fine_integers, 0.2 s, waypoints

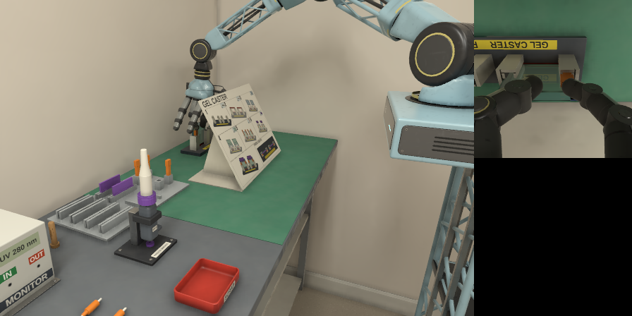R 821 -291 115, 7 0 -100, 11 99 1, 22, tips 0 -24 176, 30 118 163, 0 21 177, -30 115 165. Base. Camera 245 932 468, 30 -89 -34, -94 -33 3
82074,-29111,11488,1665,30678,97,2171,0,-2431,17585,3034,11788,16271,0,2070,17689,-3035,11470,16483,0,0,0

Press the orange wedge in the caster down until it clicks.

82062,-29280,9429,1605,30729,-69,2372,0,-2481,17581,3034,12308,15817,0,2320,17935,-3034,12328,15834,-6,0,1
